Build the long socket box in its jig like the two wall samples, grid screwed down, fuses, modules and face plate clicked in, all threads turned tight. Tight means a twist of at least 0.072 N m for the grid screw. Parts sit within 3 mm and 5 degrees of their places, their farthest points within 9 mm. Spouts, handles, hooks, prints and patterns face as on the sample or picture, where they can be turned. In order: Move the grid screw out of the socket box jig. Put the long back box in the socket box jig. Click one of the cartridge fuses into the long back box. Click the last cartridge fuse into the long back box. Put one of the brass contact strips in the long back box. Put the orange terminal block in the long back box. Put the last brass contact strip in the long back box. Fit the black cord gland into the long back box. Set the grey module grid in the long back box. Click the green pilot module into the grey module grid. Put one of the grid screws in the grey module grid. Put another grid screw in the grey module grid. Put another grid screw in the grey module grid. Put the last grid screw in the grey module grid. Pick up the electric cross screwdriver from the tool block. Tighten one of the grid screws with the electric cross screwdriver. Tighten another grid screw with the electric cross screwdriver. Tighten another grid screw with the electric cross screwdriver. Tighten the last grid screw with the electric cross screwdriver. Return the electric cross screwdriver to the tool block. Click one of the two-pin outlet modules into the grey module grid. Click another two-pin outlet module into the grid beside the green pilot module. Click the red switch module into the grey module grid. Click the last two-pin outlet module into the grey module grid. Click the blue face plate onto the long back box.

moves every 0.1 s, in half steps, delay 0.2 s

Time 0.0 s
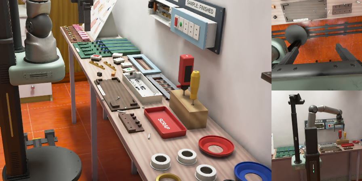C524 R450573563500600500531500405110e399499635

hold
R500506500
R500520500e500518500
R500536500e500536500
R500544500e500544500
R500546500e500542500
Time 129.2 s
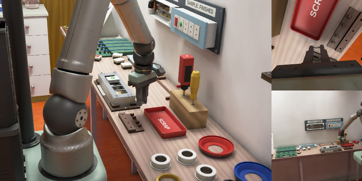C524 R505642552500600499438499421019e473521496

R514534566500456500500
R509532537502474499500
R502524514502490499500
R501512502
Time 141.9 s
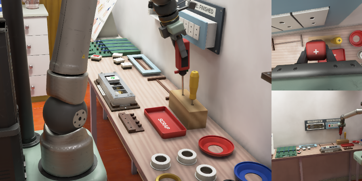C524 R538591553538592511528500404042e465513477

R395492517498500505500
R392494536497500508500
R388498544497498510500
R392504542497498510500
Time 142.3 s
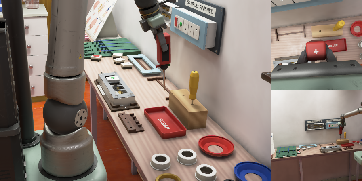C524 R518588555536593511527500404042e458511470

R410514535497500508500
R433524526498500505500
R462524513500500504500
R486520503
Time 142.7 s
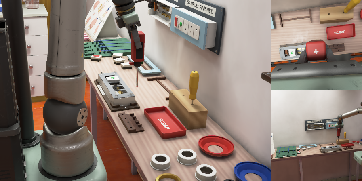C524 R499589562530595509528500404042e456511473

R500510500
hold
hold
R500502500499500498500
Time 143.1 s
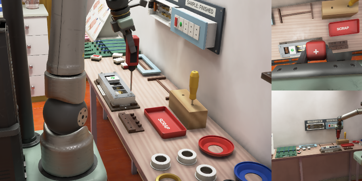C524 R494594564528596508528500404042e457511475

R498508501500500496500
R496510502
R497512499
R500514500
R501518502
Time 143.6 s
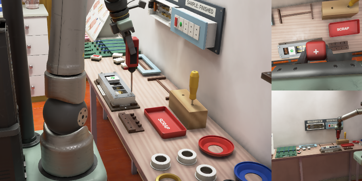C524 R493595564530595508528500404042e457512475

R501520502500500500500
hold
hold
hold
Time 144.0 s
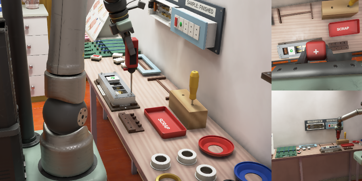C524 R493596564531595508528499404042e457512476

R503518501
R503516501
hold
hold
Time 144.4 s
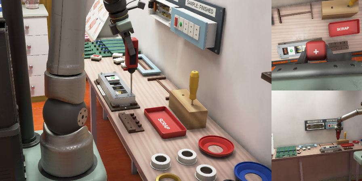C524 R493596564531595508528499404042e457512476

hold
R503516501
hold
hold
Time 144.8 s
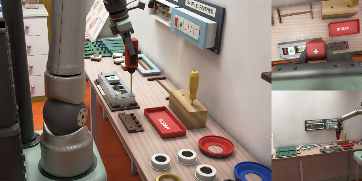C524 R493596564531595508528499404042e457512476

R502516499
hold
hold
R503516501
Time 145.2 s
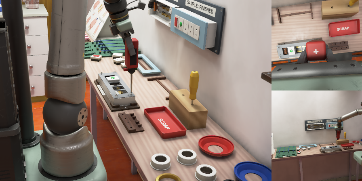C524 R493596564531595508528499404042e457512476

hold
hold
R501516502
hold
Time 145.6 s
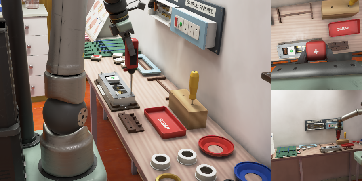C524 R493596564531595508528499404042e457512476

hold
R502516499
hold
R503516501
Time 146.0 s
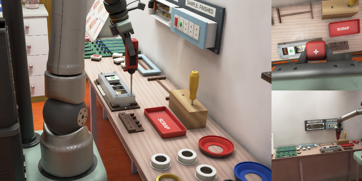C524 R493597564531595508528499404042e457512476

hold
hold
hold
R503516501
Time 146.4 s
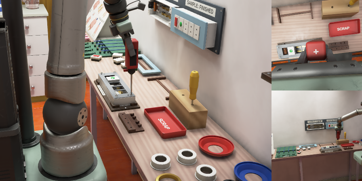C524 R493597564531595508528499404042e457512476

hold
R500516500
hold
hold
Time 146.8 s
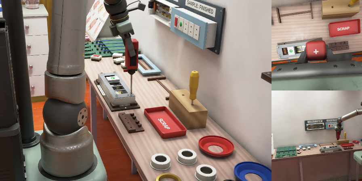C524 R493597564530595508528499404042e457512476

hold
hold
hold
hold
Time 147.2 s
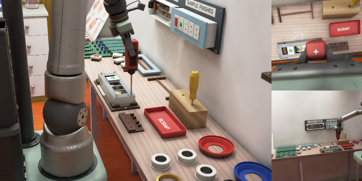C524 R493597564531595508530499405042e457512476

hold
R502502499501492502500
R502490499501482502500
R502476499501486502500
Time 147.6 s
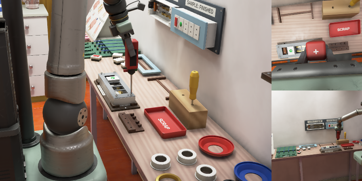C524 R493597564531595508529499404042e457512476

R496468500500496500500
R475476493499504498500
R452484483500510500500
R439490478500514500500
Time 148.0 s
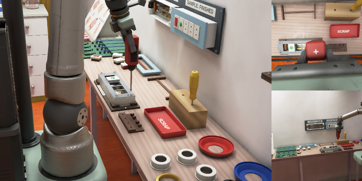C524 R492593564529595511537499407042e456511473

R440500479500514500500
R461508488
R485514495500502500500
R497510499
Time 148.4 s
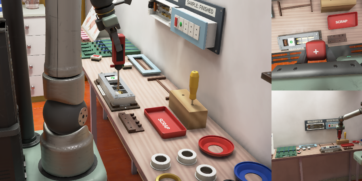C524 R480592560530595508528499404042e453510469

hold
hold
hold
R500504500
R500508500501500497500
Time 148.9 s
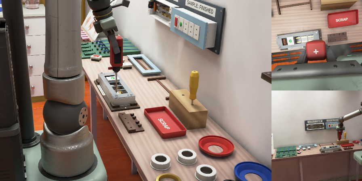C524 R479593559530595508528499404042e452510469

R500510500
R498512501
R500516500
R500518500
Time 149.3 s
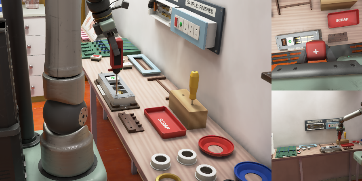C524 R479595559531595508528499404042e453511469

hold
R503518501
hold
hold
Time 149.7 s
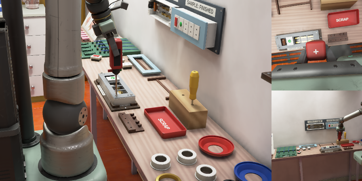C524 R479596559532595508528499404042e453510470

R503518501
hold
hold
hold
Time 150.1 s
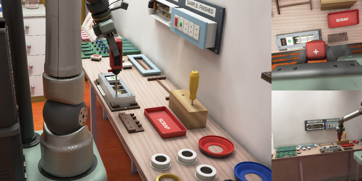C524 R479596559532595508528499404042e453511470

hold
hold
hold
hold
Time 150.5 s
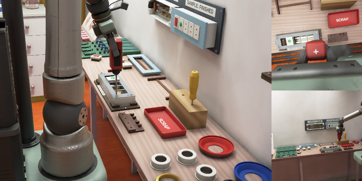C524 R479596559532595508528499404042e453511470

R503516501
hold
hold
hold
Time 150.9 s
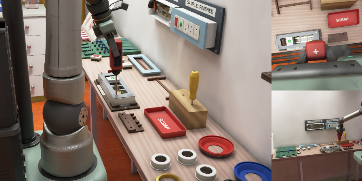C524 R479596559532595508528499404042e453511470

R503516501
hold
R503516501
hold
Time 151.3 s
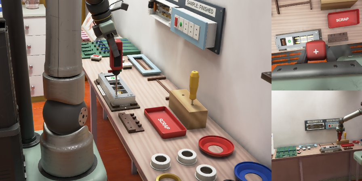C524 R479597559532595508528499404042e453511470

R503516501
hold
R503516501
hold
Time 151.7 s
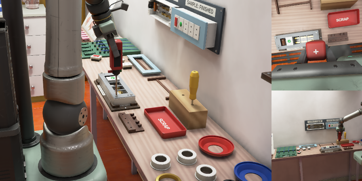C524 R479597559532595508528499404042e453511470

R503516501
hold
R503516501
hold
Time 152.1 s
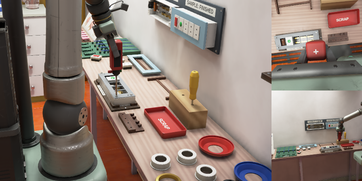C524 R479597559531595508528499404042e453511470

R503516501
hold
R503516501
hold
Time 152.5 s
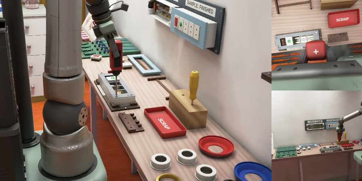C524 R479597560531595508528499404042e453511470

hold
R502516499
hold
hold
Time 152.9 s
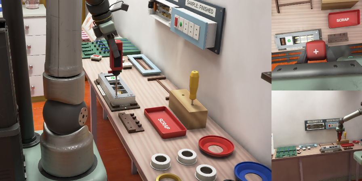C524 R479597560531595508529498404042e453511470

hold
R502502499501492502500
R502490499501482502500
R502476499501486502500
R499470503
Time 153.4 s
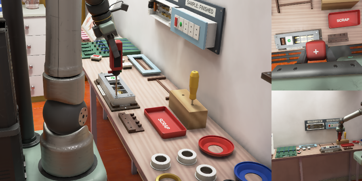C524 R479597559531595509532499405042e453511469

R492478523
R483486548499502498500
R475488575499504498500
R469486593502506499500
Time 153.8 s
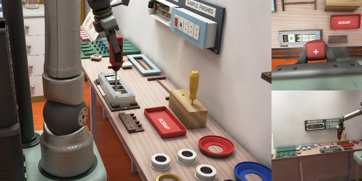C524 R478592561529595511537499407042e452511469

R466488601502506499500
R464488601500504500500
R463490604500504500500
R465494603502506499500
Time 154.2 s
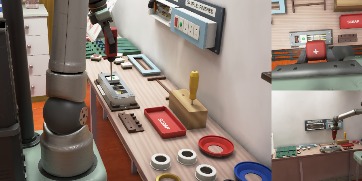C524 R472590581531595510533499406042e457514487

R464498601503506501500
R467502598503504501500
R473512580502504499500
R479520560
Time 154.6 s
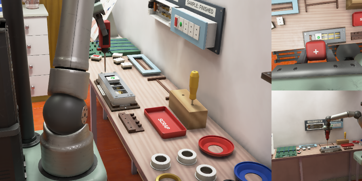C524 R465588601531595508530498405042e457525509

R490518532
R497514510
R500506500
hold
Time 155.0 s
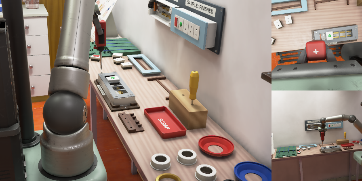C524 R459592617531595508528499404042e455535523

hold
hold
R499502498
R499508498501500497500
R499510498
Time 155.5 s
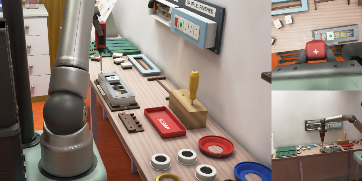C524 R459593617531595508528499404042e455535523

R500512500
R500514500
R501516502
R501518502
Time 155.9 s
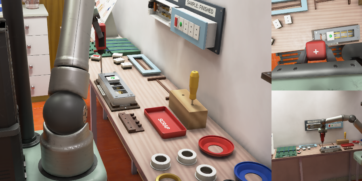C524 R459596617532594508528499404042e455535523

hold
hold
hold
R501516502
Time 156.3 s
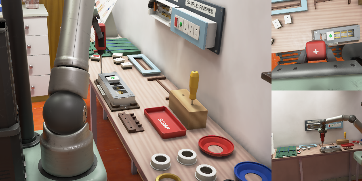C524 R459596617532594509528499404042e455535523

R501518502
hold
hold
hold
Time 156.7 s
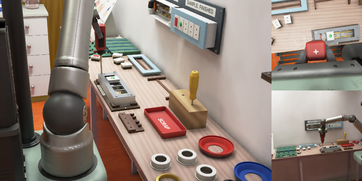C524 R459596617532594509528499404042e454535523

hold
R503520501
hold
hold
